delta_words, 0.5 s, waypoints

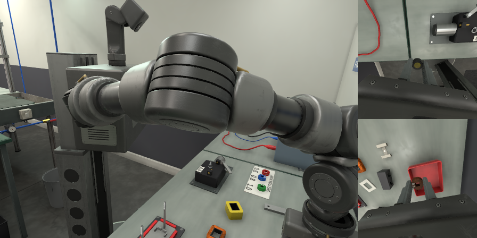R 250 383 265, 0 100 1, 87 0 -50, 28. L 174 316 893, 0 100 0, -72 0 -70, 26. Base. Camera 466, 1 30 95, 100 -4 0

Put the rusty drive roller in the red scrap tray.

R right 10 down 56 near 33 tipaway 0 close 28 L right 0 close 24 B500500500
